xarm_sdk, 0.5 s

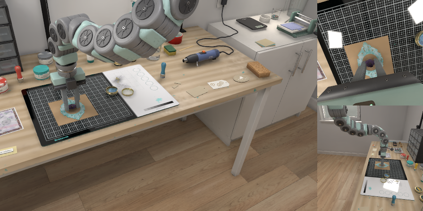R 443 205 25, 0 0 -100, -3 -100 0, 29. Base. Camera -453 429 716, 65 -46 -60, -52 -85 7
arm.set_servo_cartesian([442.8, 204.6, 24.9, -180.0, -0.1, -1.7])
arm.set_gripper_position(227)
base.move(0.0, 0.0, 0.0)

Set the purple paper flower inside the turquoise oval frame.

arm.set_servo_cartesian([441.8, 203.5, 20.7, -179.9, -0.1, -1.7])
arm.set_gripper_position(304)
base.move(-0.2, -0.2, 0.0)
